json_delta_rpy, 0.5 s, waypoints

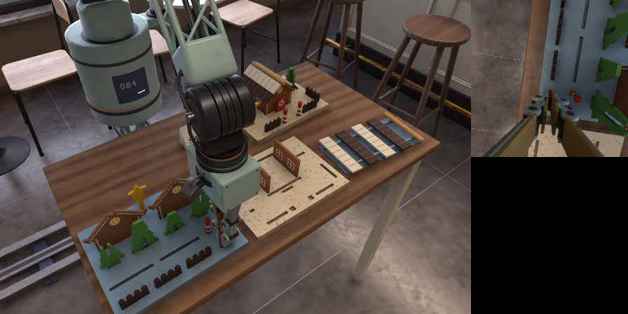R 909 -94 53, 0 0 -100, -100 -2 0, 5. Base. Camera 1289 -323 723, -59 40 -70, 57 82 -1

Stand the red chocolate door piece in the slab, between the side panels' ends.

{"arm": {"position": {"x": -3.7, "y": 16.4, "z": 28.5}, "rotation": {"roll": -0.4, "pitch": 0.1, "yaw": 0.0}, "grip": 0.00}}
